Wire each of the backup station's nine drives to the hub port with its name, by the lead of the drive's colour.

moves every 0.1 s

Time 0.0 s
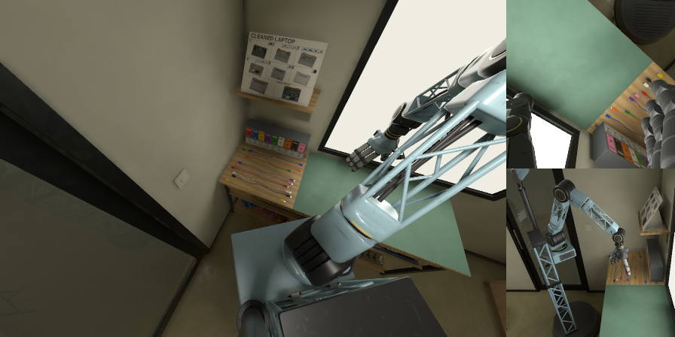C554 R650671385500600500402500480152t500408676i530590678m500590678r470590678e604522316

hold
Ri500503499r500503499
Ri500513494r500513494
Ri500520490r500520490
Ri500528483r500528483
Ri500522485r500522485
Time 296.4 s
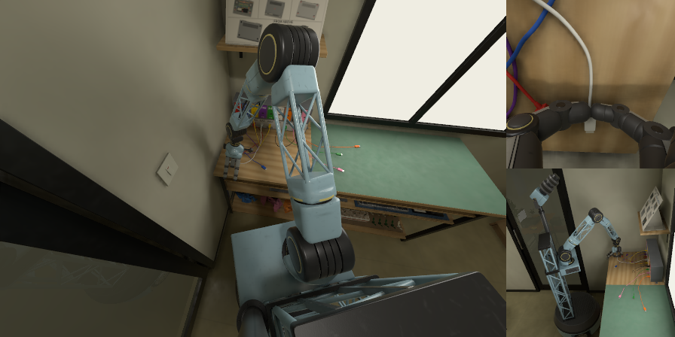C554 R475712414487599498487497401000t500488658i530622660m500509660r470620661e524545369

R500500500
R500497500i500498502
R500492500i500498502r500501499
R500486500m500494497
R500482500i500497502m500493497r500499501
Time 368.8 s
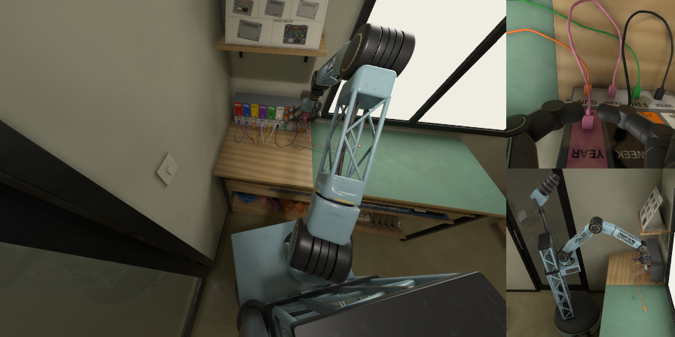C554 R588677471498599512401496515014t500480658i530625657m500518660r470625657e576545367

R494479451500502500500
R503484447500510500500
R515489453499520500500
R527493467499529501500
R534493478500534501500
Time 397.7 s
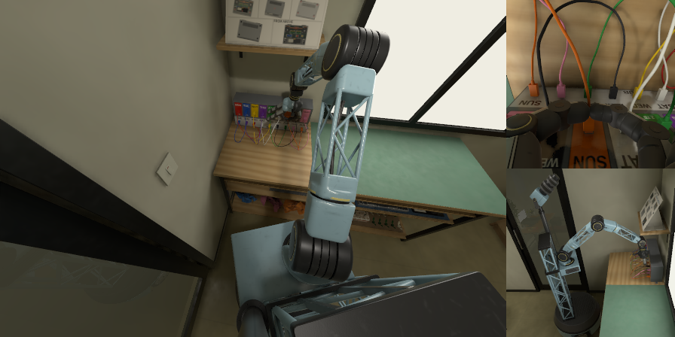C554 R561681477497599514401494515000t500487658i530626656m500507660r470626656e565547372

R499499504
hold
hold
R500499503
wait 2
R500499505
R501499507
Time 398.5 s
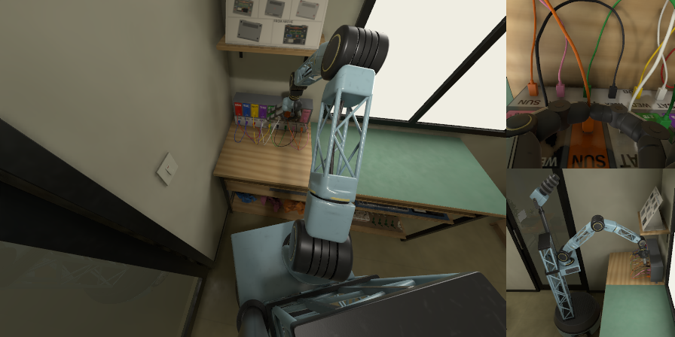C554 R561681478497599514401494515000t500487658i530626656m500507660r470626656e565547372

R501499509
R501499510
R501499510
R501499510
R502499510
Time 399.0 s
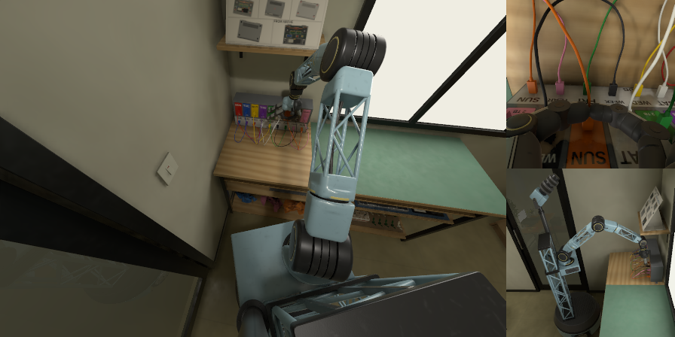C554 R561680480497599513401494516000t500487658i530626656m500508660r470626656e565549374

hold
R501500505
R500500500
R500500499
hold
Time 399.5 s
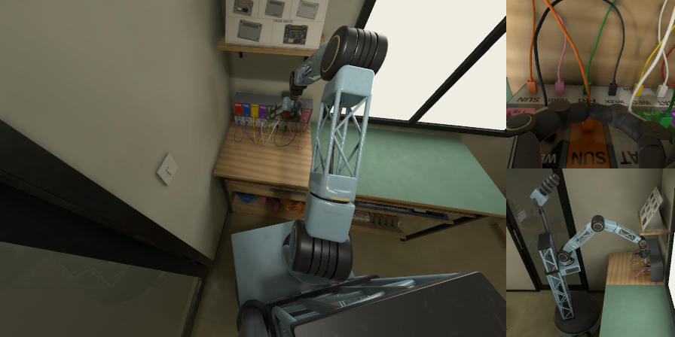C554 R561680479497599514401494516000t500487658i530626656m500508660r470626656e565548373

hold
Rt500501500i500499501m500503500r500499501
Rt500497500m500508500
R500500500t500492499m500512499
Rt500491500r500499501
Rt500493500m500504500
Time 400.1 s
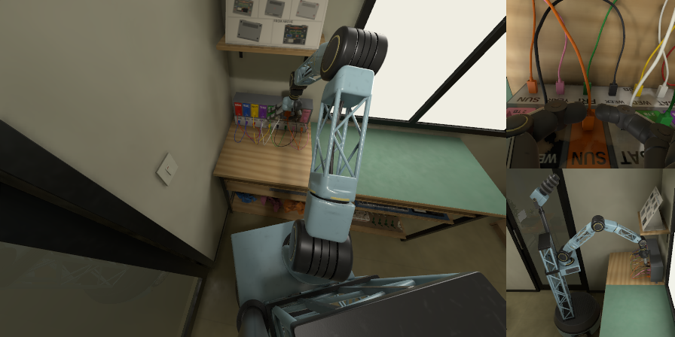C554 R561680479497599514401494515013t500481658i530625657m500517659r470625656e565548373

Rt500498500
Rt500501500
hold
Rm500499500
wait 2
R499491493t500496500m500504500
R497481483t500493500m500508500
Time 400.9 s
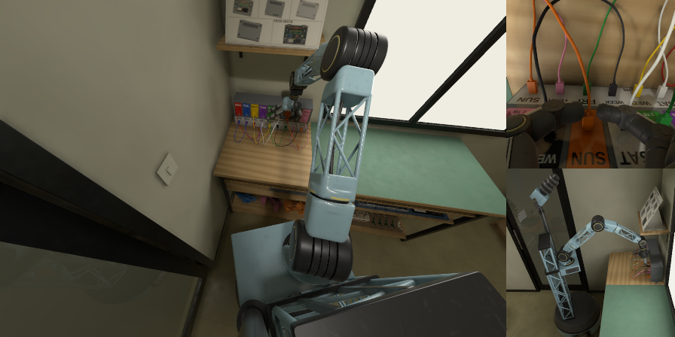C554 R561680478497599514401494515015t500480658i530625657m500518660r470625657e565547371

R494476463t500489500m500511500
R489478447t500488500m500512500
R480481439499500499500t500488502m500512502
R471481440497500499500t500488507m500512507
R461481444496500499500t500488512m500511512
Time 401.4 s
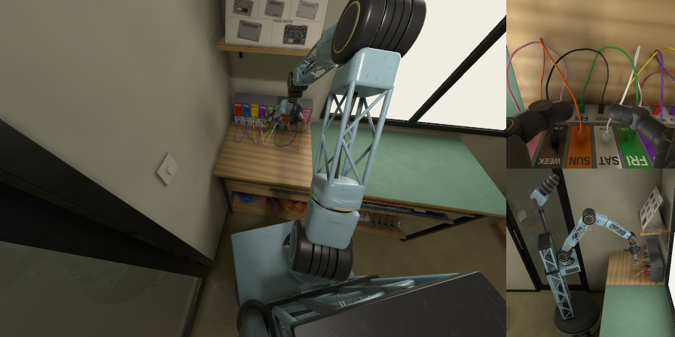C554 R553669454498599514401495515047t500464660i530625657m500535662r470625657e560528354

R456479448495501499500t500487515m500508513
R454477450495501499500t500488512m500510511
R453477452495501498500t500488507m500511506
R456478454495501499500t500489503m500512503
R460480459495501499500t500489500m500511501
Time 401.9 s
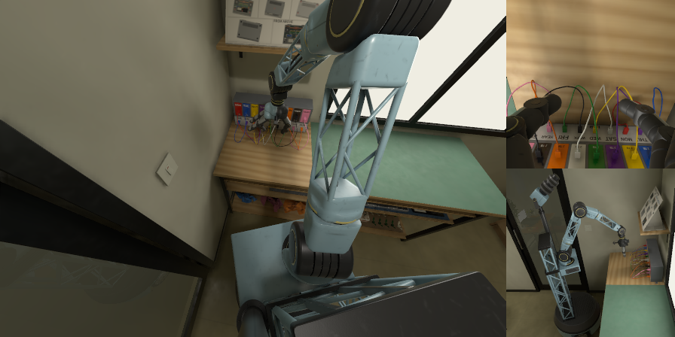C554 R530658428500600508401499517084t500445676i530625657m500552678r470625657e548515335

R471486469t500489499m500511500
R481491481497500500500t500489499m500511500
R491496491t500489500m500512500
Rt500488500m500512500
Rt500487500m500512500
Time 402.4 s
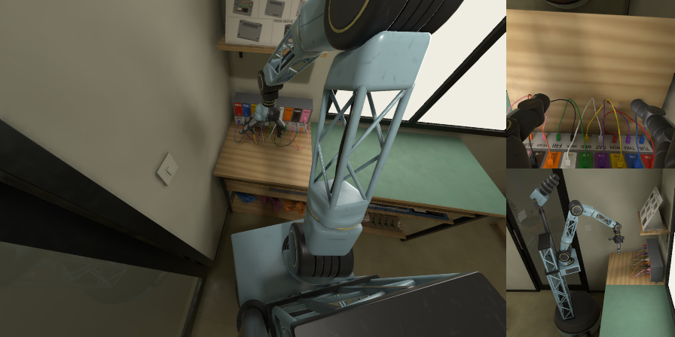C554 R521653419501600504402500518118t500429676i530625657m500570678r470625657e545512329

Rt500489500m500509500
Rt500493500
Rt500498500
hold
hold
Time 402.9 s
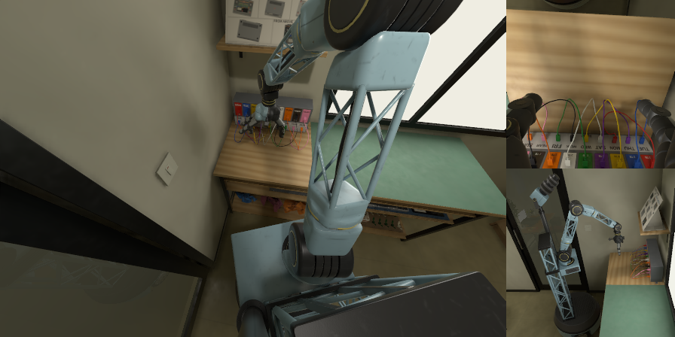C554 R522653419501600504402500518136t500420676i530625657m500578678r470625657e545512329

hold
hold
hold
hold
hold
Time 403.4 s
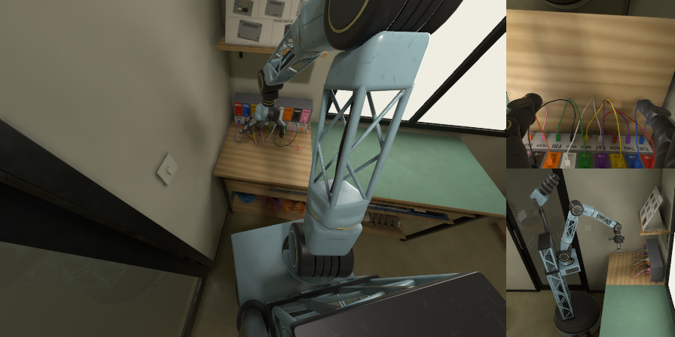C554 R522653419501600504402500518136t500420676i530625657m500578678r470625657e545512329

hold
hold
hold
hold
hold
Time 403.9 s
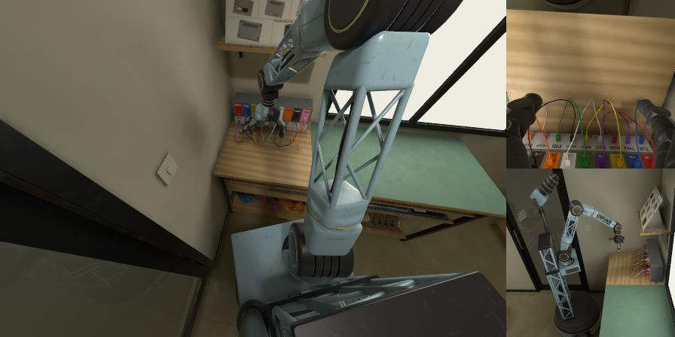C554 R522653419501600504402500518136t500420676i530625657m500578678r470625657e545512329

done
